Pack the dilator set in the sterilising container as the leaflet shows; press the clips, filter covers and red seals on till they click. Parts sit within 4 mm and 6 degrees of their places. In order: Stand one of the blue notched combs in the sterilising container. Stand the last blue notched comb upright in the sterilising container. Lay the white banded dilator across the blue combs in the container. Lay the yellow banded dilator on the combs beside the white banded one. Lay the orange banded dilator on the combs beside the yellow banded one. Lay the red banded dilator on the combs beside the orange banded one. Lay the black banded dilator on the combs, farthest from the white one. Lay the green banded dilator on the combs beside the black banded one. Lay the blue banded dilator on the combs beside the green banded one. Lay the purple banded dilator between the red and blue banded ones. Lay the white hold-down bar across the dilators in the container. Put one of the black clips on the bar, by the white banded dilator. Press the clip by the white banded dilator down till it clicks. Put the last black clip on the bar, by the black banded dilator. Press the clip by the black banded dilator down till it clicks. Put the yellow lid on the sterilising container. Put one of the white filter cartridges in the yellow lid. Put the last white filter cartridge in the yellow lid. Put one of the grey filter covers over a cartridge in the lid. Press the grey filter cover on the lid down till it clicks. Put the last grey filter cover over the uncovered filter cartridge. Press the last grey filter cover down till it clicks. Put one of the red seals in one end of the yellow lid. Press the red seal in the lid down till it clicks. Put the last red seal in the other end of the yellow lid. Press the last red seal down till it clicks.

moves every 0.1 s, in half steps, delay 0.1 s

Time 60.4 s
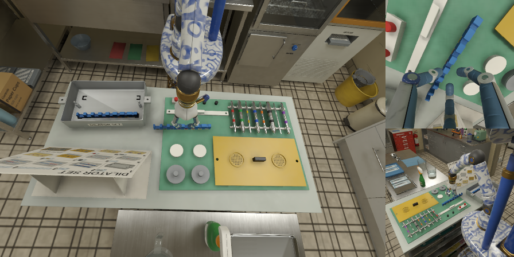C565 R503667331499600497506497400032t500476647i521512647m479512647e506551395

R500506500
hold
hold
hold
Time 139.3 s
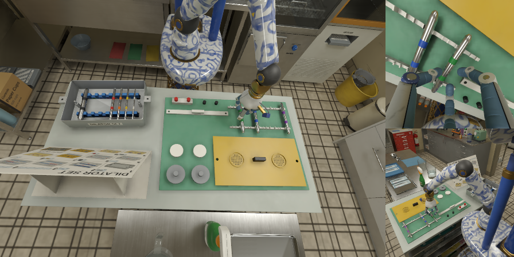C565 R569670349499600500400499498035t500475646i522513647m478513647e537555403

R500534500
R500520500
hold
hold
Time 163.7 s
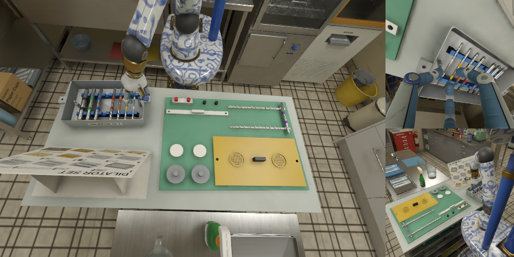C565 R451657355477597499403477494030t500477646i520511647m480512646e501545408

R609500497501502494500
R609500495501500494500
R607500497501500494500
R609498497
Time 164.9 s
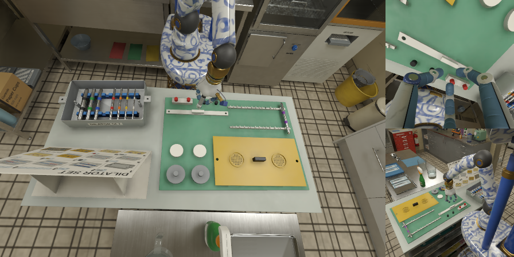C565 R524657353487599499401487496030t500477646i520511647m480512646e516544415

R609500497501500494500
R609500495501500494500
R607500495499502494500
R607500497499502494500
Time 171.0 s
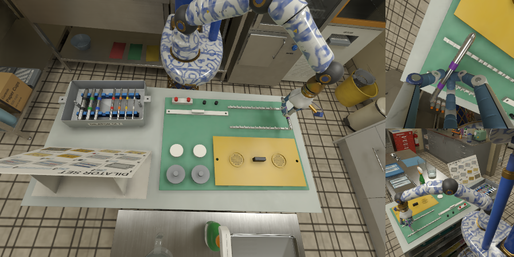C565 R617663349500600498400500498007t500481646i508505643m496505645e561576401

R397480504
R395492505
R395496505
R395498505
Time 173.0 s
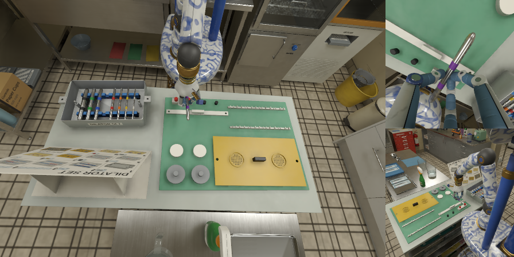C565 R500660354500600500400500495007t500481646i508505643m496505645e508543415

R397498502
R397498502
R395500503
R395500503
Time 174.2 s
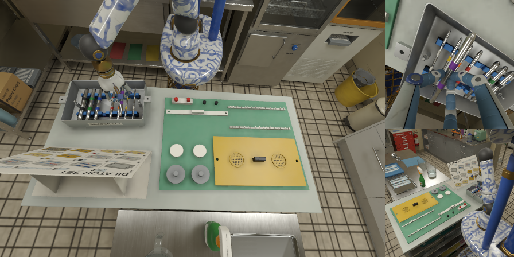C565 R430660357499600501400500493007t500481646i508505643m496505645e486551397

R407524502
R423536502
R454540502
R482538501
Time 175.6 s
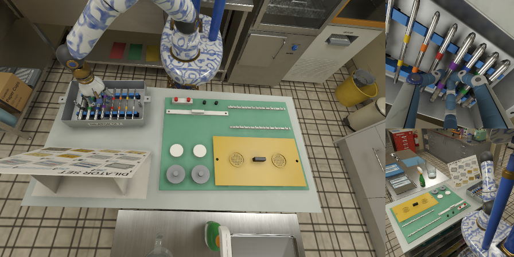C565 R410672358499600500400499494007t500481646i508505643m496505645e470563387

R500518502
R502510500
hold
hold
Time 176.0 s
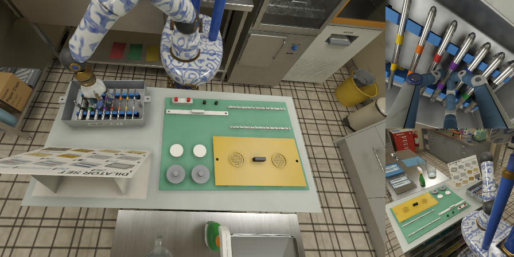C565 R409676358499600500400499495007t500482646i508505643m496505645e469564386

R500500500t500506497i495497497m506494496
Rt500499500i499500500m501500500
Ri501500500m499500500
Rt500499500i501501500m498501500
Rt500499500i502501500
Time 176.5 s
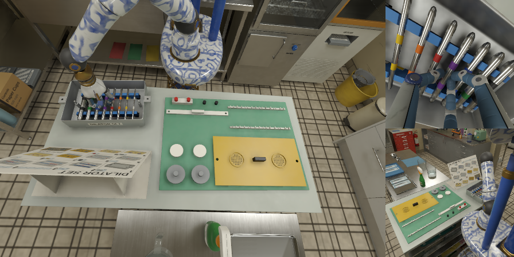C565 R409676358499600500400499495010t500480646i509506644m495506646e469564387

Rt500498500i502501500m497501500
Rt500495500i506503501m490504500
Ri507503502m485505501
Rt500497500i507503502m489504501
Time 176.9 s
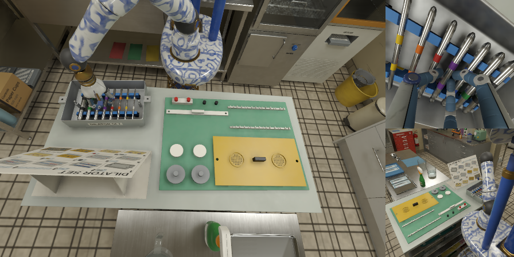C565 R409676358499600500400499495018t500477646i513508644m489508645e469564387

Ri506503502m492503501
Ri505503502m495503501
Rt500497501
Ri504503501
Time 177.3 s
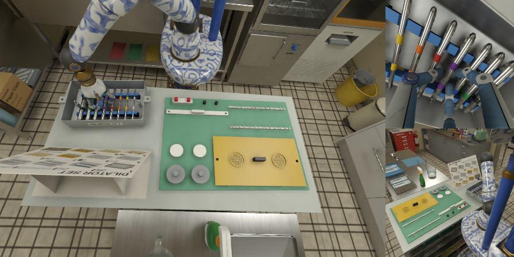C565 R410676358499600500400499495029t500476646i519510646m480511646e469564387

Ri503503501m498502501
Rt500496501
R500490500
R500468500i502504501m499503501
R513448496500496500500t500498501i501502500m501501500
R539440491500490500500t500502500i499499500m502499500
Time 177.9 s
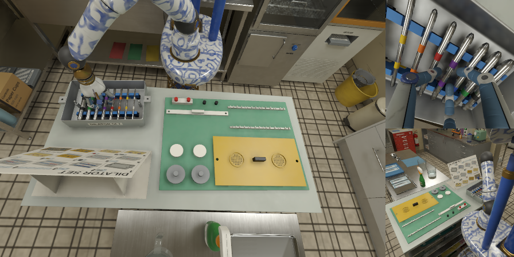C565 R410672358499600500400499495035t500473647i521512647m478512647e470563388

R563446487502482500500t500502499i498498499m502498499
R576466482502472500500t500506498i493495497m507495497
R580482480500466500500t500502500i501500500m499500500
R580492480500464500500i502501501
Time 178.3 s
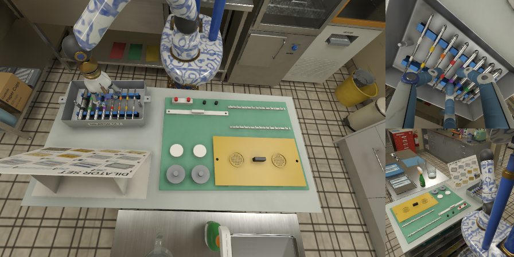C565 R422662355499600500402499481029t500476646i519511646m481511646e480555393

R580496482502464500500
R578498482502464500500
R578498484500464498500
R581500485500464498500
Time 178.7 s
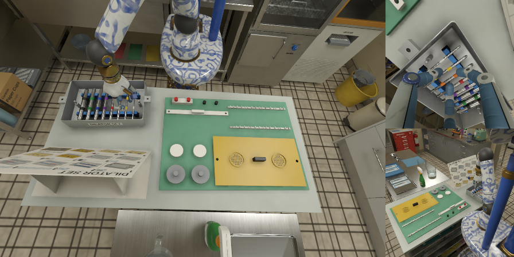C565 R440660351498600500411498455031t500476647i520512647m479512647e488550398

R581500487502464500500
R579500490502464500500
R580500494500464498500
R581498496500466498500
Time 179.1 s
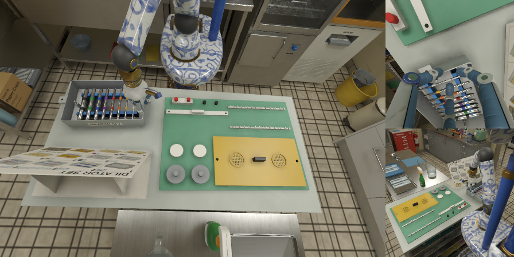C565 R458661348498600500427499431031t500476647i520512647m479512647e494548402

R581498498500466500500
R581500500500464500500
R582500504502464498500
R580500506502464498500
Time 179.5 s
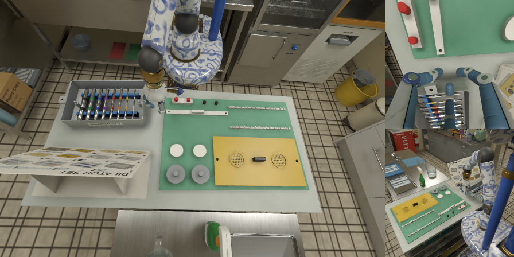C565 R476660347498600499449498414031t500476647i520512647m479512647e499545406

R581500508500464500500
R581500510500464500500
R579500510502464498500
R579502510500464498500
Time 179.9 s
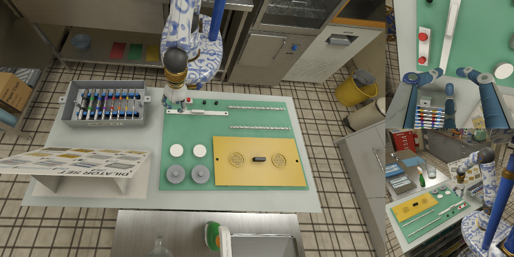C565 R494661349498600499475499403031t500476647i520512647m479512647e503544410

R581508510500468500500
R585516511502474500500
R570526508502482498500
R540532505500492498500
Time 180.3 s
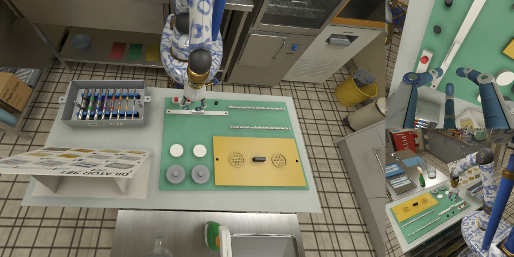C565 R513663351498600500499500400031t500476647i520512647m479512647e507544410

R517528503
hold
hold
hold
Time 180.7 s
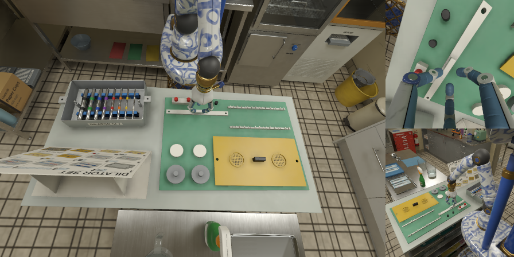C565 R519668351499600500503500400031t500476647i520512647m479512647e509546406

R500500500
hold
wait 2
R500518500
R498538500
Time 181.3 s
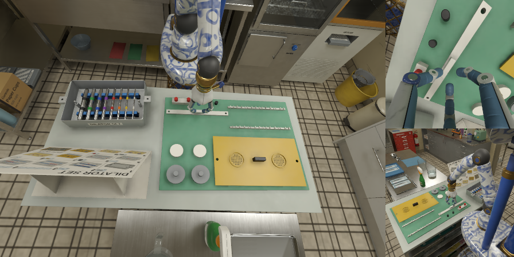C565 R519668351499600499503499400031t500476647i520512647m479512647e509546406

R498542500
R498536502
R498520502
hold
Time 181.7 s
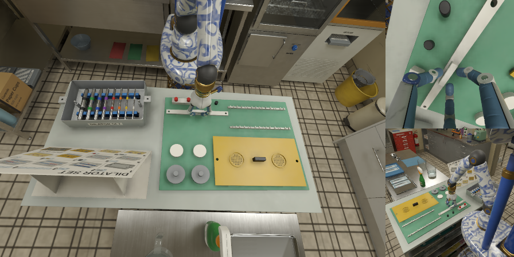C565 R518676352499600500503500400031t500476647i520512647m479512647e510549400

hold
Rt500503500i497498500m503499500
Rt500505500i495497500m504498500
Rt500505500i495497500m505498500
Rt500505500i495497500m504497500
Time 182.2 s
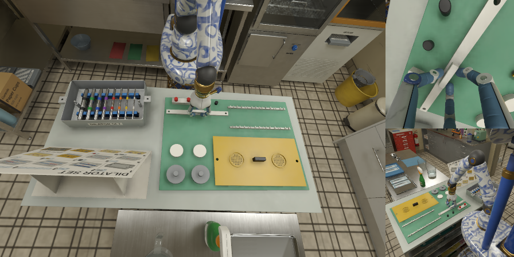C565 R518677352499600499503499400027t500479647i518511647m481511647e510549400

Rt500501500i494496499m504497500
Ri494496499m505497500
Rt500500499i494496499m505497499
Rt500505498i497497498m503498498
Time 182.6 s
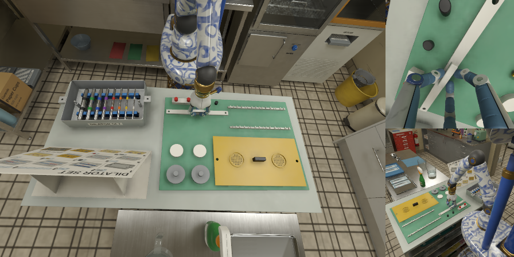C565 R518677352499600499503499400020t500480647i513509647m485509647e510549400

Rt500511496i492494495m508494495
Rt500516493i486490490m513491491
Rt500516493i484488489m515490491
Ri487490491
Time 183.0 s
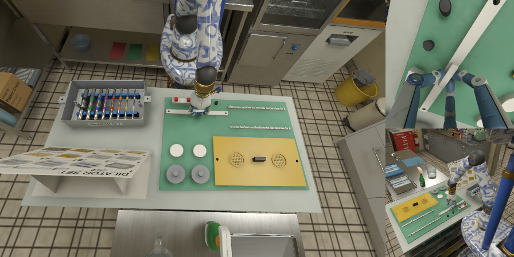C565 R518677352499600499503499400011t500482647i508507645m491507645e510549400

Ri490490493m510491493
Ri491490493m509491493
Rt500516492m508490493
R500496500
R500478500
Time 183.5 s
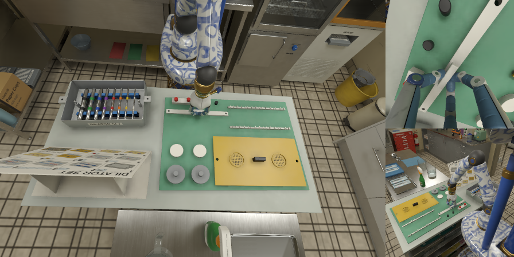C565 R518677352499600499503499400008t500482647i506507644m493507644e510549400

R498458500
R484438501
R467426500i492489494m508489494
R441432502502500500500
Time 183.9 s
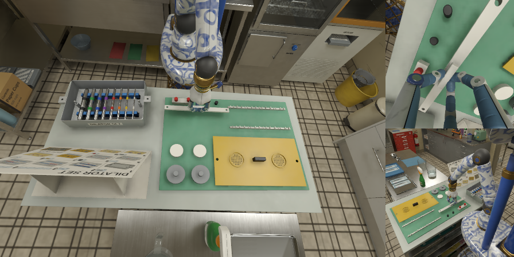C565 R516666352499600499503499400008t500482647i506507644m493507644e508546406

R419448504504498501500
R407468503504498501500m507488493
R403482501504498501500
R401492504504498501500
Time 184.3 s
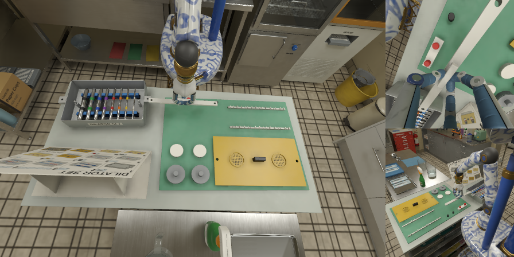C565 R498656353499600501504501400008t500482647i506507645m493506644e503542415

R399498504504498501500
R397500504504498501500i493489494m507488493
R399502504
R399500504502498502500
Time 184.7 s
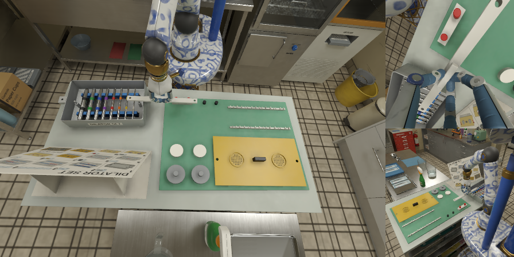C565 R475656354499600505505505400008t500482647i506506645m493506644e498543412

R399500504504496501500
R399500502i494489494m506488493e476514466
R399500502502498502500
R401500504502498502500
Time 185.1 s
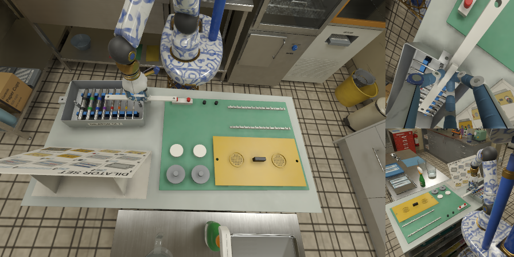C565 R453656354500600507507507401008t500482647i506506645m493506644e492546406

R399500504502498502500
R401504504502498502500i495489495m506487494
R401508504502498502500
R409514504502498502500
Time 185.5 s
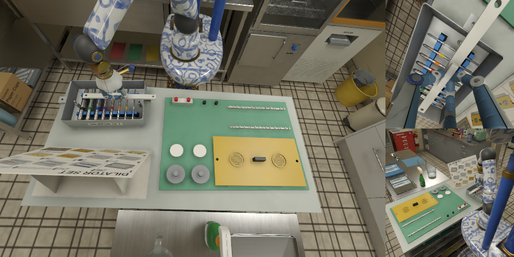C565 R430656356500600510509510401008t500482647i506506645m493506644e482551399

R421522504
R449530501
R478532500t500517491i496489495m505487494
R494520501
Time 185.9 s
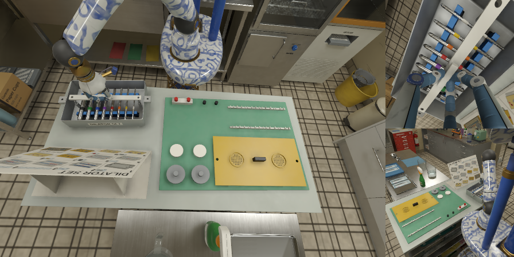C565 R416662356499599511510511401008t500482647i506506645m493506644e472558393

R500506500500500502500
hold
Rt500518491i497489496m504487494
hold
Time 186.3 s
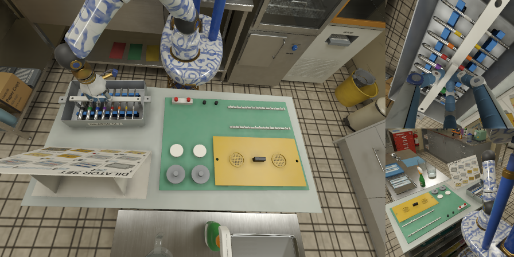C565 R415664356498599511510511401008t500481647i506506645m492506644e472559391

hold
hold
R500500500498500500500
R500502500496498499500
R500504500495498497500
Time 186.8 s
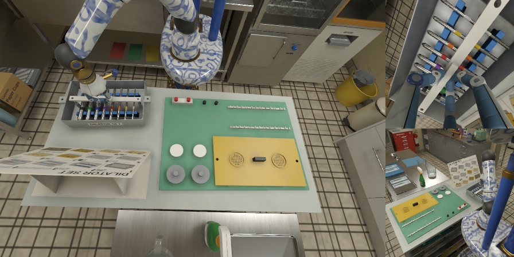C565 R415664356498599510510510401008t500481647i506506645m492506644e472559392

R500504498498498498500
R500504500
R500506500
R500508500
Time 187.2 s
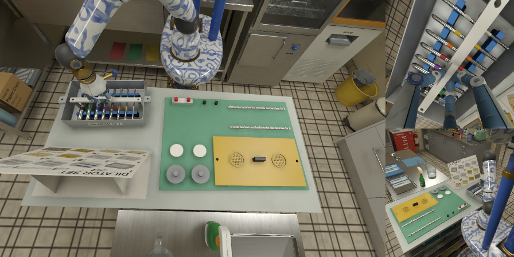C565 R415665356499600508511508401008t500481647i506506645m492506644e471559392

R500510500
R500510500t500519490i498489496
R500510500
R500510500
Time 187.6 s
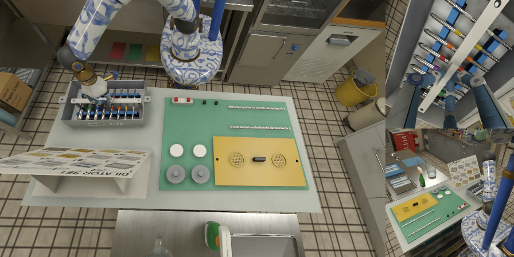C565 R415667356499600508511508401008t500481647i506506645m492506644e470560391

R500510502
R500510502
R500510500
R500506500
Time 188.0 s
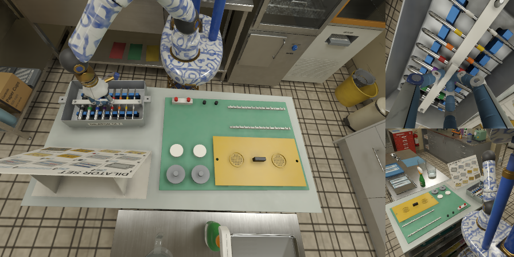C565 R415670356499600508511508401008t500481647i506506645m492506644e470561391

R500498500
hold
hold
hold
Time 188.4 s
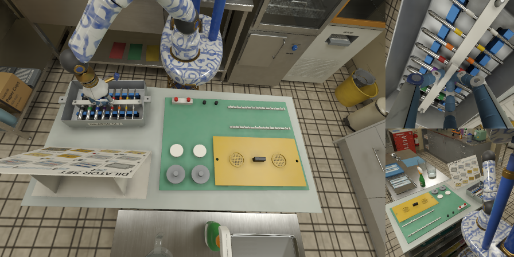C565 R415670356499600508511508401008t500481647i506506645m492506644e469561391

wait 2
R500500500t500512494i497495498m504494497
Rt500503499i500498500m501498500
Rt500499500i501500500m499500500
Rt500499500i502500500m499500500
Rt500499500i502501500m498501500
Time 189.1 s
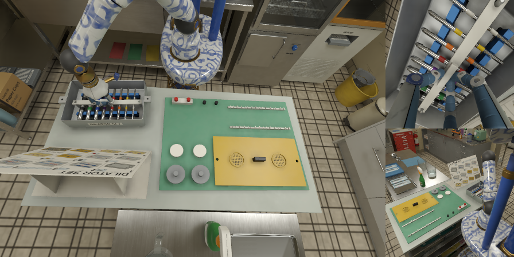C565 R415670356499600508511508401011t500479647i507507645m492506644e469561391

Rt500498499i503501500m497501500
Rt500495500i509504501m492504501
Rt500495499i513505501m491504501
Rt500499500i514505502m492503502
Rt500502500i512504502m494502502
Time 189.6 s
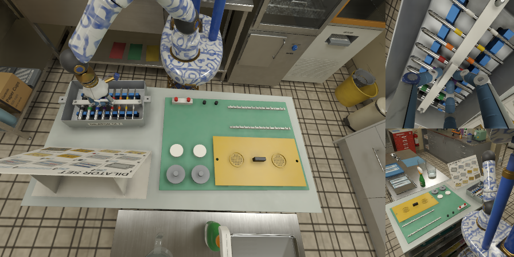C565 R415670356499600508511508401023t500475647i514509645m486509645e469561391

Rt500503500i503501501
Ri498499500
hold
hold
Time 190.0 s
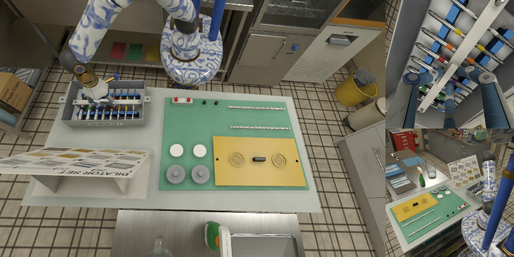C565 R415670356499600508511508401031t500477647i522512647m480511647e469561391

R504478499
R511458502m501500500
R541456505500502500500i499500500
R574466507500504500500
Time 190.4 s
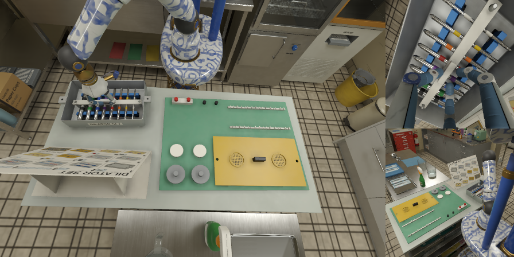C565 R416666356499600508511508401030t500477646i520511646m480511647e471559392

R595478509498506500500
R603488510498510500500
R605494510500512500500m499500500
R605498510500512498500
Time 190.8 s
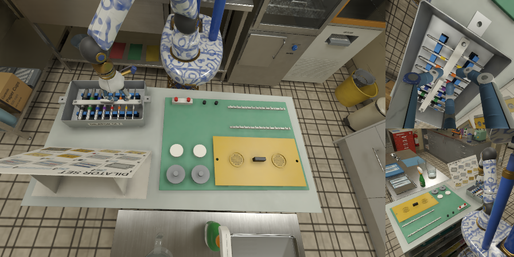C565 R436660358499600506506506400029t500477646i519511646m481511647e483550400

R603500510498512498500
R606500511498512500500
R606498511500512500500
R605498510500512498500
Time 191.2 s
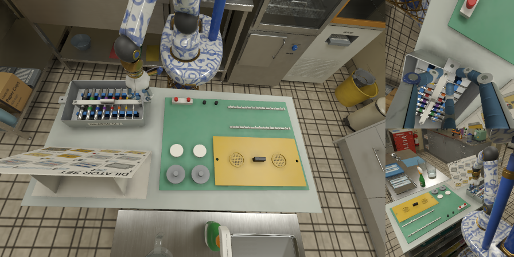C565 R459660360498600505497505400029t500477646i519511646m480511647e493544409

R603500510498512498500
R603500510498510498500
R605500510498510498500
R603500510498512498500
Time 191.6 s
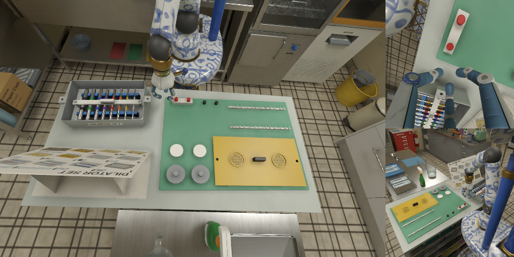C565 R483660362499600503488503401029t500477646i519511646m480511647e499542418

R603498510500512498500
R605498510500512498500
R605500510498512498500
R603502510498512498500
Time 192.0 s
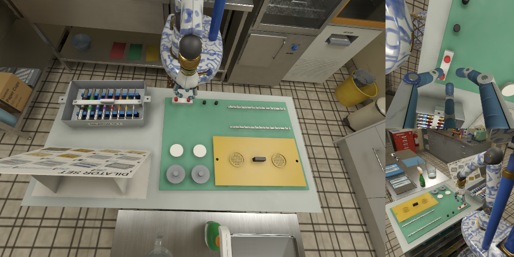C565 R506660364499600502479501402029t500477646i519511646m480511647e503541422

R605504510498512498500
R605508508498510498500
R597520507500508498500
R582530506500506498500
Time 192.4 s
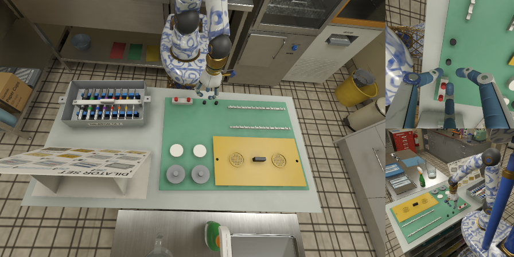C565 R529661367498600499470499405029t500477646i519511646m480511647e508541421

R553536503
R525536502
R508522499
hold
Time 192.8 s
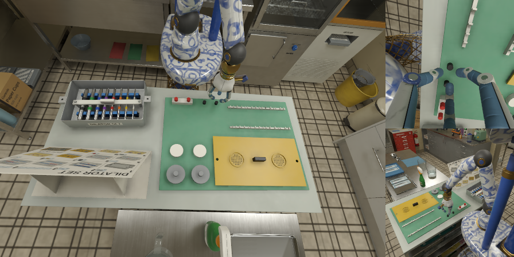C565 R542669368498600499468499405029t500477646i519511646m480511647e515544413

R498500500
hold
hold
hold
